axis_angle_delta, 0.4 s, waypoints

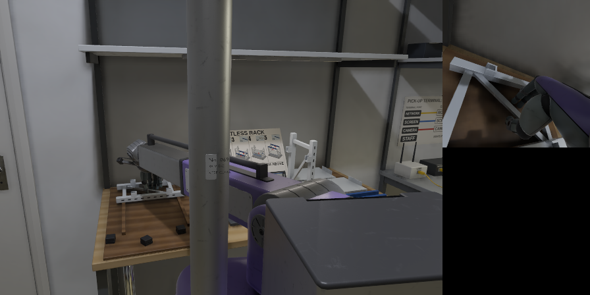R 846 344 37, 0 0 -100, 94 -33 0, 27, tips 15 26 122, 21 69 123, 4 68 123, -13 69 119, -28 72 108. Base. Camera -423 207 544, 96 -13 -25, -13 -99 1

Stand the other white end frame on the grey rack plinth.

position: 0.0 0.0 0.0; rotation: -0.78 0.17 0.60 0.7; gripper: 1.7; thumb: 0.0 0.5 0.0; index: 0.0 -0.6 0.0; middle: 0.0 -0.4 0.0; ring: 0.0 -0.4 0.0; little: 0.1 -0.1 0.0
base: 0.0 0.0 0.0
